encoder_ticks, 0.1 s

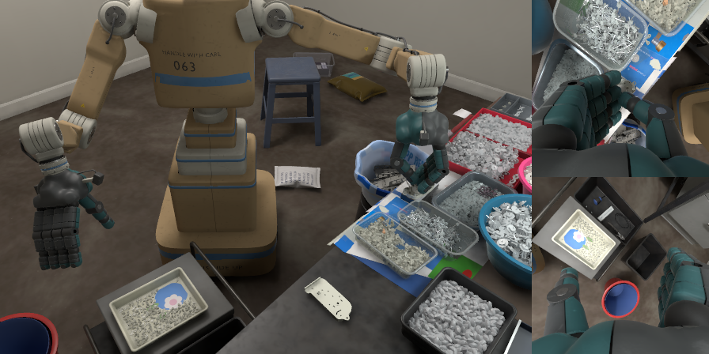R joints 37 27 97 38 -101 31, 647 -250 690, 34 22 -91, 92 -25 29, 156, tips 0 -96 181, 43 93 184, 14 93 184, -14 93 184, -43 93 184. L joints 28 75 90 68 -98 82, 546 582 794, 21 10 -97, -24 -96 -15, 0, tips 0 9 177, 43 -9 182, 14 -9 182, -14 -9 182, -43 -9 182. Torso joints 289. Camera 1357 188 1457, -78 1 -63, 1 100 0
2474,2354,3154,2484,904,2403,156,0,-96,181,43,93,184,14,93,184,-14,93,184,-43,93,184,2366,2897,3075,2822,937,2979,0,0,9,177,43,-9,182,14,-9,182,-14,-9,182,-43,-9,182,289

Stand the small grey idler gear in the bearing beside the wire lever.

2474,2354,3154,2484,904,2403,156,0,-96,181,43,93,184,14,93,184,-14,93,184,-43,93,184,2351,2916,3085,2841,949,2986,0,0,8,177,43,-8,182,14,-8,182,-14,-8,182,-43,-8,182,289
